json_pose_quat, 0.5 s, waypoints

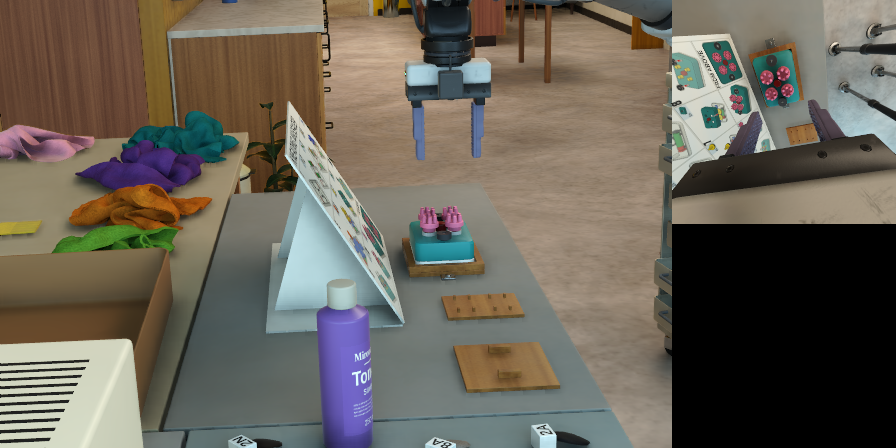R 516 -273 166, 0 0 -100, -97 23 0, 65. Base. Camera 1008 1079 497, -23 -93 -29, -97 25 -4
{"arm": {"position": [0.516, -0.273, 0.166], "rotation": [0.001, 0.619, -0.785, 0.002], "gripper": 0.065}, "base": [0.000, 0.000, 0.000]}

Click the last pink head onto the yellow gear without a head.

{"arm": {"position": [0.516, -0.273, 0.165], "gripper": 0.110}}
